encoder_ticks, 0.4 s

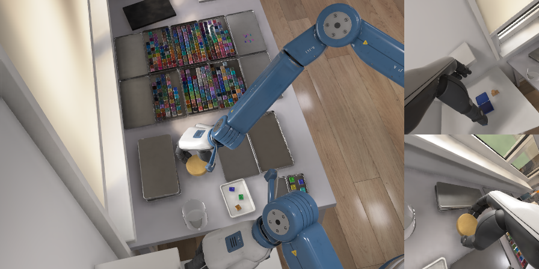R joints -62 131 25 88 64 -42 98, 818 -580 64, 1 1 -100, 75 -66 0, 70, tips 22 20 177, 34 112 178, 9 110 178, -14 58 83, -30 58 75. L joints 94 11 -68 86 56 -100 65, 794 -90 425, 0 0 -100, -100 0 0, 136, tips 22 15 175, 30 -149 177, 6 -149 178, -18 -150 173, -40 -147 146. Torso joints 309. Camera 821 281 1527, -2 -55 -83, -98 19 -10
1341,3540,2338,3049,2774,1569,3158,70,22,20,177,34,112,178,9,110,178,-14,58,83,-30,58,75,3121,2175,1275,3028,2688,905,2793,136,22,15,175,30,-149,177,6,-149,178,-18,-150,173,-40,-147,146,309

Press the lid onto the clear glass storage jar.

1409,3573,2357,3082,2851,1504,3124,55,24,60,168,32,90,175,9,90,172,-15,61,79,-31,60,73,3121,2175,1275,3027,2688,906,2792,136,22,15,175,30,-149,177,6,-149,178,-18,-150,173,-40,-147,146,309
